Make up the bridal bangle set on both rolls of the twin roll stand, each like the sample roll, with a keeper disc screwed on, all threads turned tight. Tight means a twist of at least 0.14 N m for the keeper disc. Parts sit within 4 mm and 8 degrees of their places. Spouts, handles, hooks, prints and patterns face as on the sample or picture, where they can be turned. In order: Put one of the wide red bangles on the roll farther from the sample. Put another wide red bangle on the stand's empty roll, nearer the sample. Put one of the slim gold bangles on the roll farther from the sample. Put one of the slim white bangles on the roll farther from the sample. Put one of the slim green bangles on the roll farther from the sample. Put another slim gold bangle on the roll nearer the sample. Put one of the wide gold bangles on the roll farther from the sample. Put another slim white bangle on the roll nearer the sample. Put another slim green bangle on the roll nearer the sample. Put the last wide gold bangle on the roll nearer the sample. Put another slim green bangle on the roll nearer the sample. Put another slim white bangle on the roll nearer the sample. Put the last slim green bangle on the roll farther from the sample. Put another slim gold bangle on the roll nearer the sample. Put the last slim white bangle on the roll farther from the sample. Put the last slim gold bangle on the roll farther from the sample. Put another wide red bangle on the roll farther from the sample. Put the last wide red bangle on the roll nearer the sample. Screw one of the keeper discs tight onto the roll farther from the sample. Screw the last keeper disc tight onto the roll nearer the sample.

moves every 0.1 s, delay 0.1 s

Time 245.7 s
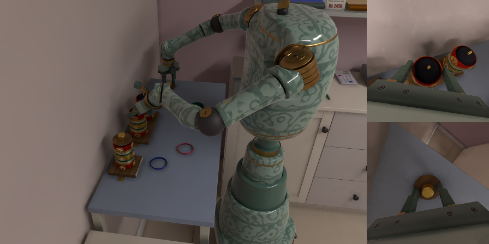C535 R483721648500600500581500559046e549638659 L451691540445568548566500575088e522645453

hold
R501498499 L501499499
R500492498500500500493 L504498496
R499485496500500500504 L509496493
R498477489500501500500 L513495489
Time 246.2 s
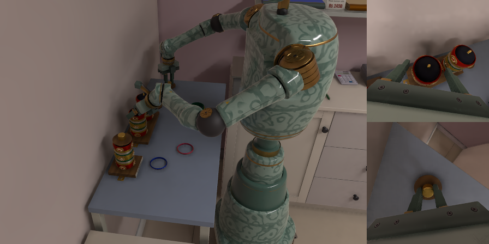C535 R483719647500600500581500559027e549637659 L452691538445568548566500575089e522645452

R497472482 L516495486e509504481
R495469473500501500500 L519494483
R493468465500502500500 L522494480
R491469461500502500500 L525494478
R491471458500502500500 L527494475
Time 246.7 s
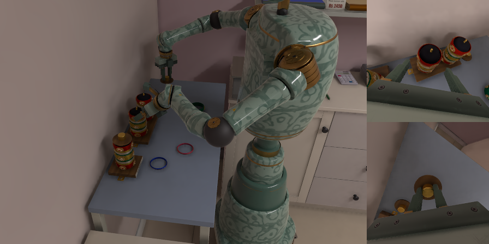C535 R480706636500600500582500557027e547633660 L460688531445568548566500575089e527646441

R491473457500503499500e478494487 L527495474
R490475456500503499500 L527498473
R490476456500503500500 L526500473
R491477456499503500500 L526502473
R490478455499502500500 L524504475
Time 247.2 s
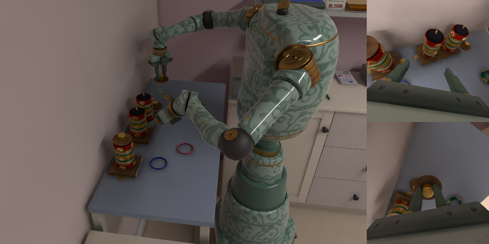C535 R474690611500600501585500552027e535631653 L475686515445568548566500575089e537644425

R490479454500502500500 L521506479
R490481454500503500500 L516508483
R490482454500503500500 L513508487
R490485453500503500500 L510507491
R489487453 L506505494
